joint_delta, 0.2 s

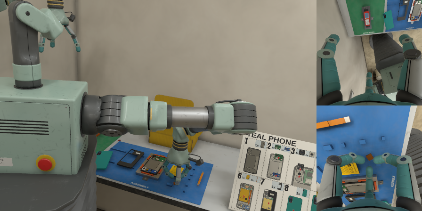R joints 47 96 -77 128 -128 75 79, 259 -461 20, 1 0 -100, -45 89 0, 22, tips 0 -20 132, 17 10 133, -16 10 132. L joints 135 11 -99 65 -101 137 -84, 466 46 494, 0 0 -100, 0 -100 0, 142, tips 0 82 147, 71 -41 147, -71 -41 147. Torso joints 355. Base. Camera -669 -278 666, 94 -9 -33, -7 -100 7

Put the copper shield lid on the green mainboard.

R499499498499498498501501t500500500i500500500m500500500 B500500500
